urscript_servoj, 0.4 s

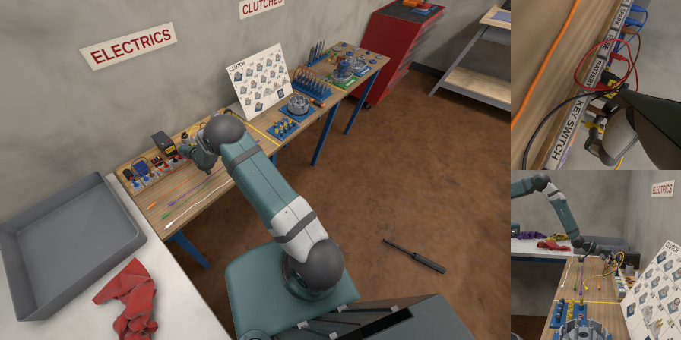R joints -22 61 91 -43 -73, 746 247 911, 87 -27 -42, 31 95 3, 0, tips 18 35 107, 19 55 109, 7 46 63. Torso joints 687. Base. Camera 9 151 1629, 56 -18 -81, -30 -95 0
servoj([-0.3837, 1.0580, 1.5866, -0.7473, -1.2775])
rq_move(255)
set_thumb([0.018, 0.035, 0.107])
set_index([0.019, 0.055, 0.109])
set_middle([0.007, 0.046, 0.063])
set_torso([0.687])
set_base([0.000, 0.000, 0.0000])

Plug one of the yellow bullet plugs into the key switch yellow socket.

servoj([-0.3826, 1.0655, 1.5841, -0.7451, -1.2755])
set_thumb([0.020, 0.056, 0.093])
set_index([0.024, 0.035, 0.094])
set_middle([0.007, 0.045, 0.063])
set_base([0.000, 0.000, -0.0001])
